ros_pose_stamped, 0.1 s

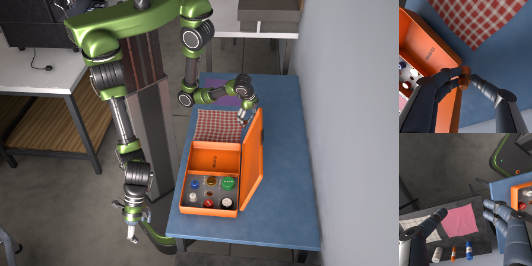R 562 -420 281, 0 0 -100, -57 82 0, 66, tips 0 -42 145, 12 41 147, -12 40 146. L 312 321 161, 4 -24 -97, 10 97 -23, 14, tips 0 16 145, 12 -15 146, -12 -14 147. Base. Camera 1193 -591 1334, -58 41 -70, 61 79 -5
right_pose: {position: {x: 0.5618, y: -0.4200, z: 0.2814}, orientation: {x: -0.299, y: 0.954, z: 0.000, w: 0.003}}
right_gripper: {position: 0.0660}
right_thumb: {thumb_x: 0.0000, thumb_y: -0.0424, thumb_z: 0.1455}
right_index: {index_x: 0.0115, index_y: 0.0410, index_z: 0.1466}
right_middle: {middle_x: -0.0115, middle_y: 0.0402, middle_z: 0.1461}
left_pose: {position: {x: 0.3117, y: 0.3209, z: 0.1609}, orientation: {x: 0.050, y: 0.991, z: -0.119, w: 0.027}}
left_gripper: {position: 0.0140}
left_thumb: {thumb_x: 0.0000, thumb_y: 0.0164, thumb_z: 0.1447}
left_index: {index_x: 0.0115, index_y: -0.0150, index_z: 0.1460}
left_middle: {middle_x: -0.0115, middle_y: -0.0145, middle_z: 0.1469}
base: {forward: 0.0000, left: 0.0000, turn_left: 0.000}

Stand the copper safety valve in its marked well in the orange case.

right_pose: {position: {x: 0.5617, y: -0.4198, z: 0.2814}, orientation: {x: -0.299, y: 0.954, z: 0.001, w: 0.003}}
right_thumb: {thumb_x: 0.0000, thumb_y: -0.0422, thumb_z: 0.1455}
right_index: {index_x: 0.0115, index_y: 0.0415, index_z: 0.1466}
right_middle: {middle_x: -0.0115, middle_y: 0.0406, middle_z: 0.1461}
left_pose: {position: {x: 0.3191, y: 0.2417, z: 0.1617}, orientation: {x: 0.106, y: 0.983, z: -0.149, w: 0.029}}
left_gripper: {position: 0.0000}
left_thumb: {thumb_x: 0.0000, thumb_y: -0.0013, thumb_z: 0.1369}
left_index: {index_x: 0.0115, index_y: -0.0014, index_z: 0.1402}
left_middle: {middle_x: -0.0115, middle_y: 0.0023, middle_z: 0.1399}
